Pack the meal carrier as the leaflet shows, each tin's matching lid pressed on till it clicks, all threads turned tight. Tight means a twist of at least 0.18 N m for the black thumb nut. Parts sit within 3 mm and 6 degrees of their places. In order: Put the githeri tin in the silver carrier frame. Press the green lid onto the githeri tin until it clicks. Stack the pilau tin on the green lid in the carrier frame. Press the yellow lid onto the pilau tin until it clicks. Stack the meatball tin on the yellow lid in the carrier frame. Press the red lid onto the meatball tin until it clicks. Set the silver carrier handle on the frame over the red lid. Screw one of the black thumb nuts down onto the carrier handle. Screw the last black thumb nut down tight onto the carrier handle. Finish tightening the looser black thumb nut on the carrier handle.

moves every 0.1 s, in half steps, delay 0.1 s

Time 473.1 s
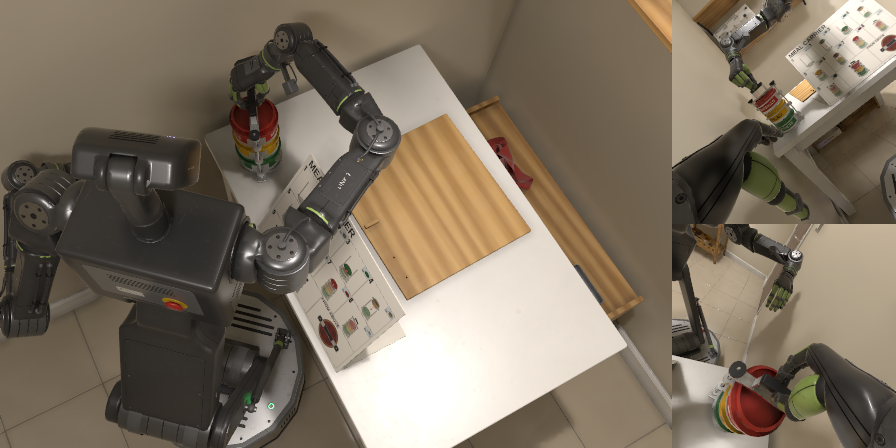C567 R465851472500600500401500485012t517532624i523559625m510558626r490543556l478542551e531804418 L385878428535593513414537466096t515512623i521394624m504394625r487393622l472396602e352860344

R504482491501494498500
R505482486500490500500
R508472481500486500500
R512474476500482500500
R516478474500478500500
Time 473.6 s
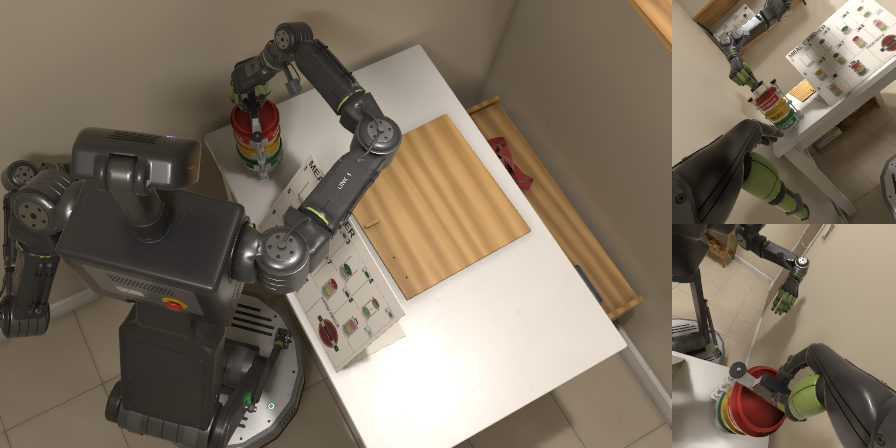C567 R466850470501600500403501478012t517532624i523559625m510558626r490543556l478542551e532803418 L385878428535593513414537466096t515512623i521394624m504394625r487393622l472396602e352860344

R516488474500478500500
R513486475500478500500
R514486473501478498500
R516486474501478498500e504496498
R513486478500482500500e504494498
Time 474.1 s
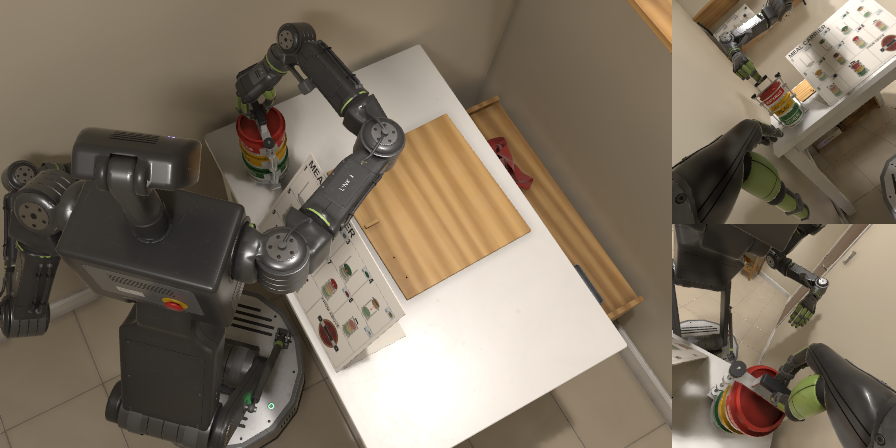C567 R469849464500600501409501458012t517532624i523559625m510559626r490543556l478542551e533804417 L385878428535593513414537466096t515512623i521394624m504394625r487393622l472396602e352860344

R508486481500486500500e503490500
R505486486498490499500e499492502
R503486492498494499500e497498500
R501486496e497498500
R500488497e500494500
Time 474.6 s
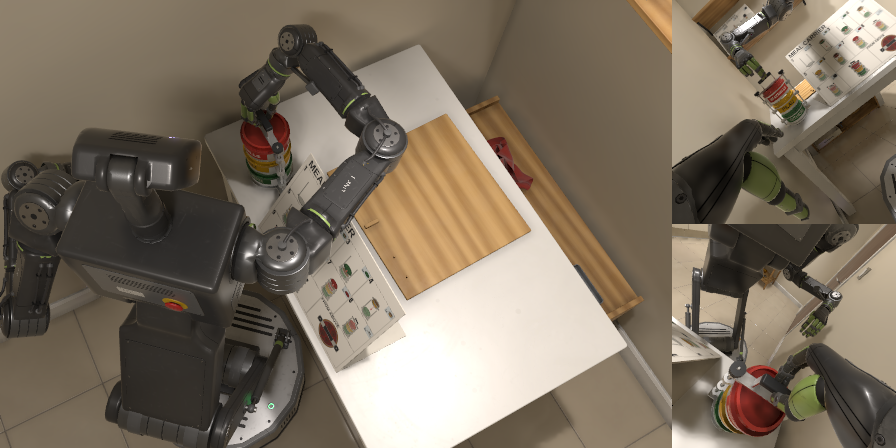C567 R472849460500600500415500448012t517532624i523559625m510558626r490543556l478542551e534804416 L385878428535593513413537467096t515512623i521394624m504394625r487393622l472396602e352860345

R500492497501500498500e499498502
R500492497e500498500
R498492496e500494500
R501494496e500496500
R501492496e500496500
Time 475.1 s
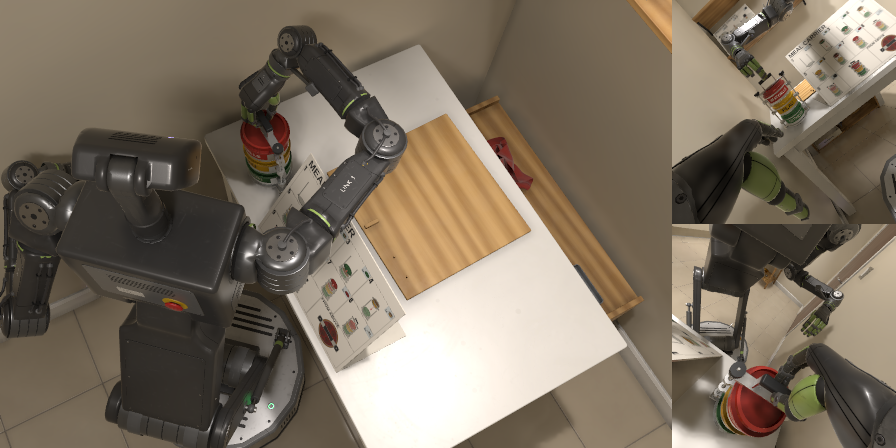C567 R472851460501600500415501448012t517532624i523559625m510558626r490543556l478542551e534804416 L385878428535593513413537466096t515512623i521394624m504394625r487393622l472396602e352860345

R500492497e497502500
R500492497e497502500
R500494497e500496500
Re500498500
R500496497e500498500
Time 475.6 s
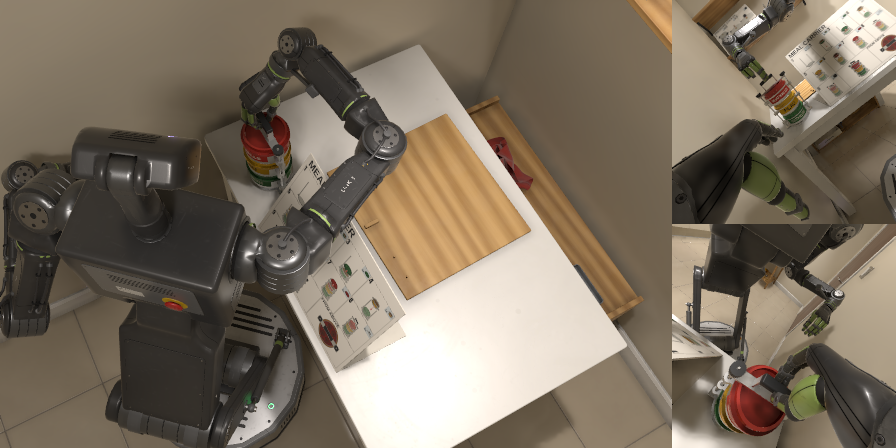C567 R472852460501600500415501448012t517532624i523559625m510558626r490543556l478542551e534805416 L386878428535593513414537466096t515512623i521394624m504394625r487393622l472396602e353860344

R500498500e500496500
R500498500e500498500
Re500500500
hold
hold
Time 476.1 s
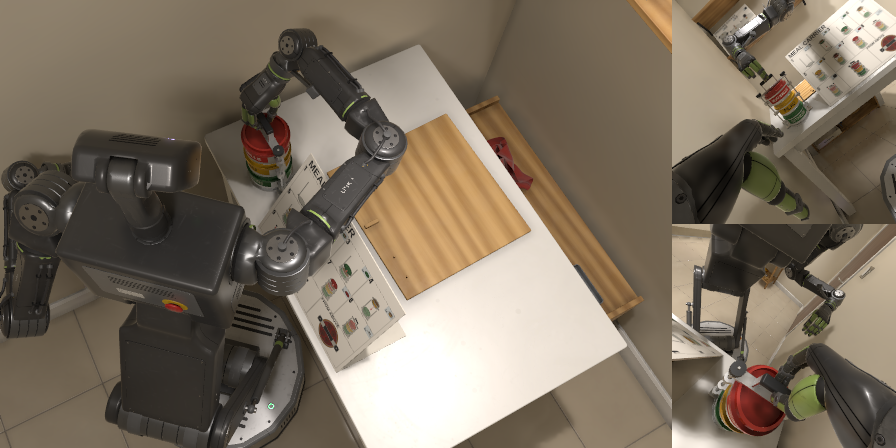C567 R472852460501600500415501448012t517532624i523559625m510558626r490543556l478542551e534805416 L386878427535593513413537467096t515512623i521394624m504394625r487393622l472396602e352861345

hold
R498508499t501528489i498488495m496486493
Rt500510497i499496498m498495498
Rt500499500i500501500m500501500
Rt500497500i500503500m501503500
